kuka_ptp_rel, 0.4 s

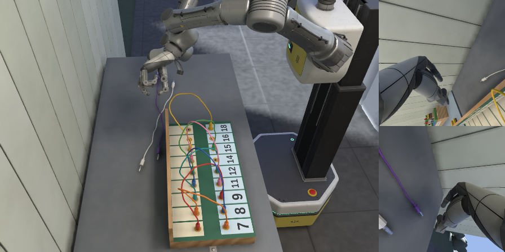R joints 109 25 -126 79 -113 73 -108, 711 -181 87, 2 -70 -71, 100 -2 5, 11, tips 16 31 122, 18 70 124, 6 47 80, -11 43 71. L joints 125 48 -127 89 -108 70 -129, 713 288 283, 4 70 -71, -100 1 -5, 11, tips 17 -32 122, 18 -70 124, 7 -47 80, -11 -43 71. Torso joints 643. Base. Camera 656 1222 1056, -5 -71 -71, -100 7 0

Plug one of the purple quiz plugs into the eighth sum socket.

R: PTP_REL {A1 -4.42, A2 -2.63, A3 -1.10, A4 -2.57, A5 -3.17, A6 -1.82, A7 2.20}
R: GRIP(11.2)
L: PTP_REL {A1 0.03, A2 0.02, A3 -0.01, A4 0.06, A5 -0.01, A6 0.02, A7 0.04}
L: GRIP(10.9)
